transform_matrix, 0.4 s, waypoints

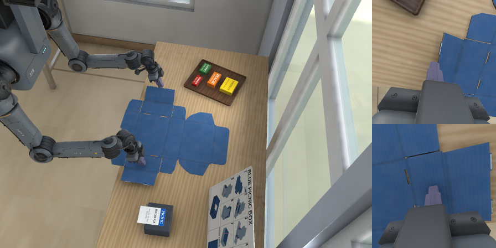R 557 -179 798, 32 0 -95, 1 -100 0, 0. L 555 293 844, 31 1 -95, 0 -100 -1, 0. Base. Camera 834 -971 2324, -5 57 -82, 99 16 4
right matrix: 0.949 0.007 0.316 0.557 0.008 -1.000 -0.002 -0.179 0.316 0.004 -0.949 0.798; gripper: 0.000
left matrix: 0.950 0.004 0.311 0.555 0.001 -1.000 0.009 0.293 0.311 -0.008 -0.950 0.844; gripper: 0.000
base: 0.000 0.000 0.000

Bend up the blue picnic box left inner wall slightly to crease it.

right matrix: 0.951 0.009 0.309 0.556 0.007 -1.000 0.007 -0.179 0.309 -0.005 -0.951 0.792
left matrix: 0.953 0.006 0.303 0.557 0.005 -1.000 0.004 0.289 0.303 -0.002 -0.953 0.884
